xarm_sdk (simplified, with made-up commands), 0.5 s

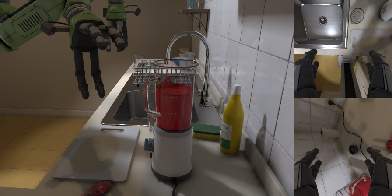R 684 -334 318, 45 -67 -59, -43 42 -80, 122, tips 18 -69 147, 18 69 147, -18 69 147, -18 -69 147. L 626 113 315, 0 0 -100, 0 -100 0, 126, tips 18 74 147, 18 -74 147, -18 -74 147, -18 74 147. Camera 816 -786 419, -8 94 -33, 100 9 0
right.set_servo_cartesian([684.1, -333.7, 318.3, -126.6, -5.5, -141.9])
right.set_gripper_position(822)
right.move_thumb(18.4, -69.2, 146.7)
right.move_index(18.4, 68.8, 147.0)
right.move_middle(-18.4, 68.8, 147.0)
right.move_ring(-18.4, -68.9, 147.0)
left.set_servo_cartesian([625.6, 112.6, 314.7, -179.9, 0.1, 0.0])
left.set_gripper_position(850)
left.move_thumb(18.4, 74.0, 146.6)
left.move_index(18.4, -74.1, 146.5)
left.move_middle(-18.4, -74.1, 146.5)
left.move_ring(-18.4, 74.1, 146.5)

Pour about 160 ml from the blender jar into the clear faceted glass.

right.set_servo_cartesian([747.3, -330.2, 319.2, -96.3, -18.6, -124.4])
right.set_gripper_position(821)
right.move_thumb(18.4, -68.6, 146.0)
right.move_index(18.4, 69.4, 146.3)
right.move_middle(-18.4, 69.4, 146.3)
right.move_ring(-18.4, -69.5, 146.3)
left.set_servo_cartesian([625.9, 112.7, 314.6, -180.0, 0.1, 0.0])
